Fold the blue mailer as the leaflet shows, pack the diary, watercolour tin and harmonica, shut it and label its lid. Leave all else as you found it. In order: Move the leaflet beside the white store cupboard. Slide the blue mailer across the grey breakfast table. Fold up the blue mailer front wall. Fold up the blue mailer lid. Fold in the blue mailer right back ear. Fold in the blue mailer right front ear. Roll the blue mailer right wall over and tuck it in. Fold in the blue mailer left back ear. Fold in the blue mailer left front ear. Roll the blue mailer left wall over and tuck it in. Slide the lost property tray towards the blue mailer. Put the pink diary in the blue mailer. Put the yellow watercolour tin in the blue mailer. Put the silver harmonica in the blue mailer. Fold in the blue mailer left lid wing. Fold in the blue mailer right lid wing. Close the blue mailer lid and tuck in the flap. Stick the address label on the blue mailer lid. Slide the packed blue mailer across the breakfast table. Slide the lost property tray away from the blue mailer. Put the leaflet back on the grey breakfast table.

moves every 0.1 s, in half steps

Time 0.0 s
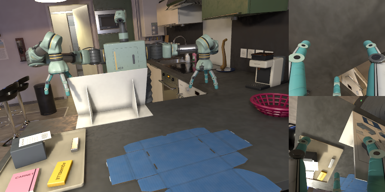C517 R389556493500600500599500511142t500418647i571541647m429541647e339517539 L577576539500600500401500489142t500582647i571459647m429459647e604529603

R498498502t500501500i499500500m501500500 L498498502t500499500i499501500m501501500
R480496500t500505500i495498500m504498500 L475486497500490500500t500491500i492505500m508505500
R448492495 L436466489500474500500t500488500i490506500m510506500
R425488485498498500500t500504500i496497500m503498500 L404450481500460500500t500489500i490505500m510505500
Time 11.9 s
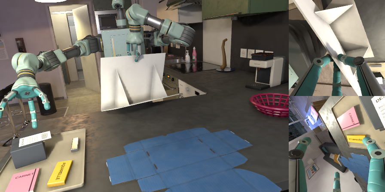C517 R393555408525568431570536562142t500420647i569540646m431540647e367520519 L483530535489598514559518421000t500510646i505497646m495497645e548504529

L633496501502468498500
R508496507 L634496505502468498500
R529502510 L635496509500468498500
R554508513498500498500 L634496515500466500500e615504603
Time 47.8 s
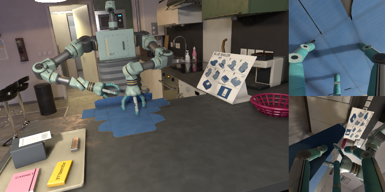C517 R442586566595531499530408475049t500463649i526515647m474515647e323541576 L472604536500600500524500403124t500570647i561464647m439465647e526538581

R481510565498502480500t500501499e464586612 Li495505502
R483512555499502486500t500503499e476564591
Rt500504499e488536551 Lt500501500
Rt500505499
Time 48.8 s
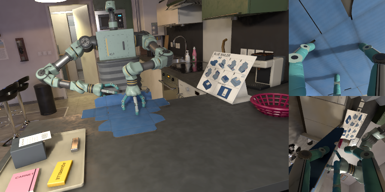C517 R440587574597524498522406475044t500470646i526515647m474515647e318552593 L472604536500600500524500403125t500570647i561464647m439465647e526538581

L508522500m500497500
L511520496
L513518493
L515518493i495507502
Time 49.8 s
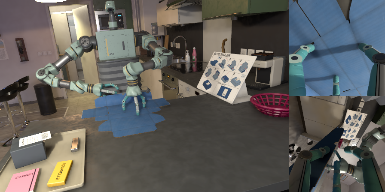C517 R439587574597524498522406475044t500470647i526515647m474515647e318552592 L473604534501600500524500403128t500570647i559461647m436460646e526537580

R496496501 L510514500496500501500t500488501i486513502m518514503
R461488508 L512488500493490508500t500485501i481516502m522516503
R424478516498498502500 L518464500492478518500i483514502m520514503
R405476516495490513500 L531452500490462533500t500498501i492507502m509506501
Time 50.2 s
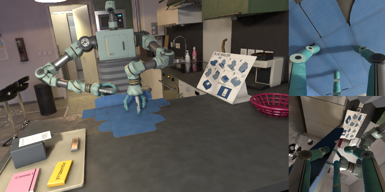C517 R433586574597524498523406475044t500470647i526515647m474515647e313550598 L475602534497600498529499404092t500556648i546473648m454473649e529537582

R412476508487482525500 L541452502493450544500t500514499i515492498m486492498
R429482494483474536500 L552464504496444550500
R458490493488480529500 L539478502500460537500
R480496494 L523490501500480518500
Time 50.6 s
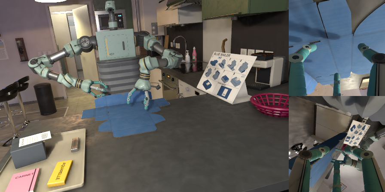C517 R419583575591541507542410487044t500470647i526515647m474515647e306533597 L482595533472596491556508417120t500569647i559466647m441466647e543543593

Lt500502500
R498500500 L498498500t500501500
hold
hold
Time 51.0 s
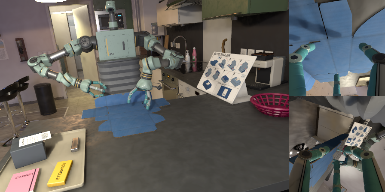C517 R419583574590543508543411488044t500470647i526515647m474515647e306532597 L482595533471595490557509418124t500571647i560465646m440465647e543544594

hold
R474492495487482525500 L531486502500470529500
R444488485476464550500 L559474500499442553500
R427488474470458563500 L578470502500428567500
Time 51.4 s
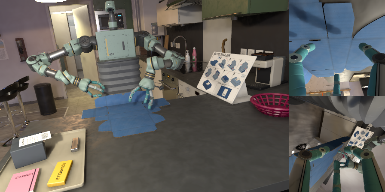C517 R414583573583554513554416498044t500470647i526515647m474515647e306528595 L485593533460590485567518428124t500571647i560465646m440465647e548548601

R434492477474462561500 L570470502501434563500
R438494478477466554500 L559474500506444560500
R442498475480468549500 L552474495510450559500
R452514467482472541500 L549476488517458562500
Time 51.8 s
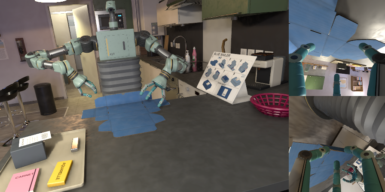C517 R402583569556581518577441524045t500470647i526515647m474515647e307523590 L496588532437571468576548457124t500571647i560465646m440465647e554558617

R467534458486478531500 L547478480522466565500
R486558444492486518500 L546480474526470568500
R499576437 L545480472529474570500
R504574452 L543480471529474570500
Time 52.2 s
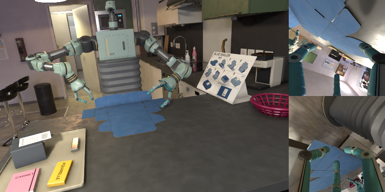C517 R397592559542589518581454535045t500470647i526515647m474515647e312528583 L504584527420547462556581482124t500571647i560465646m440465647e551563620

R503560477 L541480471528474568500
R500540498 L533488473525476562500
R501526504 L526498476522480555500
R501518504 L510524481514486536500
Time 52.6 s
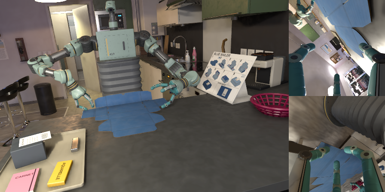C517 R398601556542589518582454535044t500471646i526515647m474515647e314532582 L511581521413520456521598503124t500571647i560465646m440465647e546566617

R501518504 L497542484508492519500
R500512502 L492538491
R500506502
Rt500498501 L498502502
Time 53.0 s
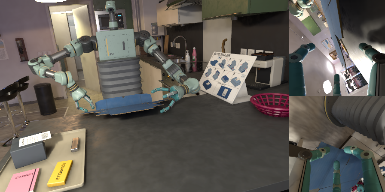C517 R398604556542589518582454535043t500471646i526515647m474515647e315533582 L510587519413514453512599507124t500571647i560465646m440465647e542567614

hold
Rt500497501
hold
hold
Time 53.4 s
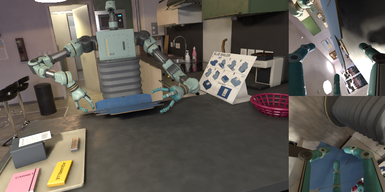C517 R398604556542589518582454535044t500471646i526515647m474515647e315533582 L510587519413514453513599507124t500571647i560465646m440465647e542568614

Rt500497501 L500498500
hold
Rt500496501
L500496502
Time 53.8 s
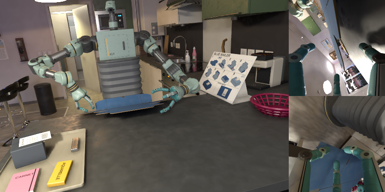C517 R398604556542589518582454535044t500471646i526515647m474515647e315533582 L510587519413514453513599507124t500571647i560465646m440465647e542567613

hold
hold
hold
Rt500496501 L481498498
L460498492
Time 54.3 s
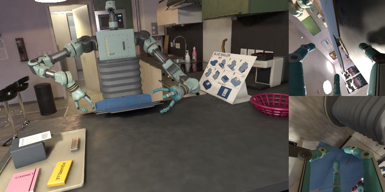C517 R398604556542589518582454535044t500470647i526515647m474515647e315533582 L510587518413514453513599507124t500571647i560465646m440465647e542567613

L442498488e467518489
L442498488
L442500488
R500496502 L444498487498500500500
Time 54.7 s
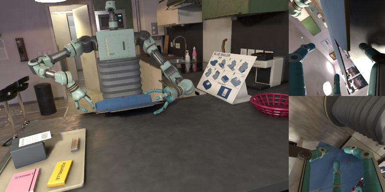C517 R398604556542589518582454535044t500470647i526515647m474515647e315533582 L500587516413514453513599507124t500571647i560465646m440465647e537571612

R500484502 L449496492494500499500
R500472500 L459496498489500498500
R505458493 L474496503
R511452483498500502500
